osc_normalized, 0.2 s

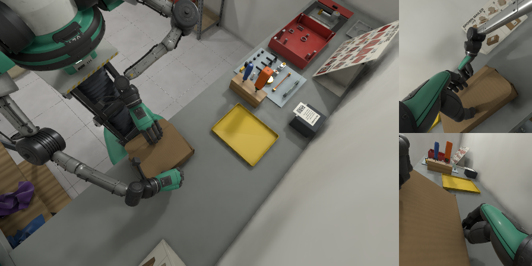R 543 -87 872, -13 33 -93, 64 75 18, 0, tips 15 42 124, 21 53 125, 4 50 125, -12 51 121, -28 53 109. L 384 -51 966, 24 -9 -97, -92 30 -26, 54, tips 15 -12 124, 21 -81 125, 4 -81 125, -13 -81 122, -28 -84 109. Base. Camera 682 -169 1673, -19 33 -92, 80 60 6

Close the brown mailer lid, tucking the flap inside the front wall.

[0.000, 0.000, 0.000, 0.000, 0.000, 0.000, 1.00, 0.000, 0.000, 0.000, 0.000, 0.000, 0.000, 0.000, 0.000, 0.000, 0.000, 0.000, 0.000, 0.000, 0.000, 0.000, -0.005, 0.001, -0.025, -0.032, -0.063, 0.001, -0.12, 0.000, 0.000, 0.000, 0.000, 0.000, 0.000, 0.000, 0.000, 0.000, 0.000, 0.000, 0.000, 0.000, 0.000, 0.000, 0.000, 0.000, 0.000]
